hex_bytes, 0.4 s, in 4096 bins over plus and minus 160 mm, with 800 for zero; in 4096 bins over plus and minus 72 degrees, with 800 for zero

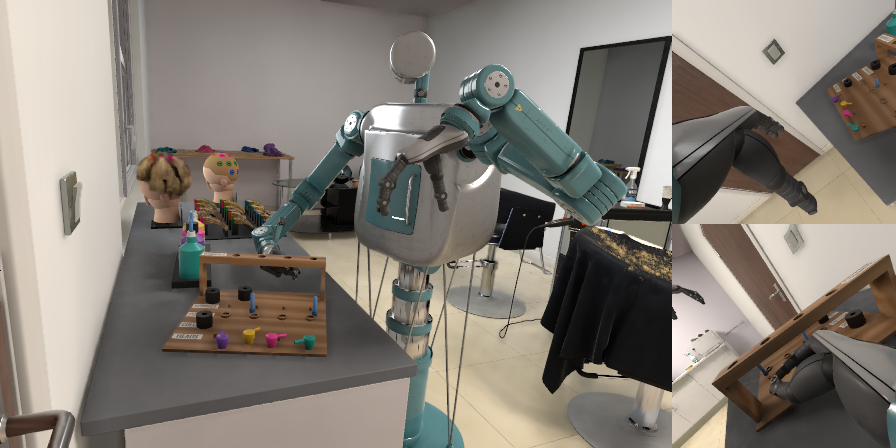R -93 413 1116, 83 22 -52, -53 1 -85, 0, tips 15 35 124, 17 57 126, 7 44 64. L 139 138 723, 0 100 0, 93 0 36, 96, tips 15 12 123, 21 -106 124, 4 -106 125. Base. Camera 476, 1 24 97, 100 -6 0

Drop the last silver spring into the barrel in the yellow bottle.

91D7883766F77D087AFFF80C80280280080080080180E7FC800800800800800800000800800800800800800800800800800800800
